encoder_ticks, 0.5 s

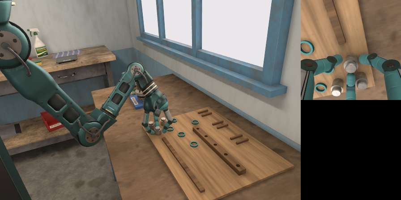R joints -25 18 111 -38 -107 -132, 461 108 33, -1 0 -100, -75 66 0, 37, tips 0 -27 152, 23 13 153, -23 13 153. Torso joints 586. Base. Camera 286 -580 498, 20 88 -43, 96 -27 -10
1762,2253,3311,1616,834,544,37,0,-27,152,23,13,153,-23,13,153,586,0,0,2048

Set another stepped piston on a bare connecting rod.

1761,2251,3313,1616,835,545,25,0,-21,153,16,9,153,-16,9,153,586,0,0,2048
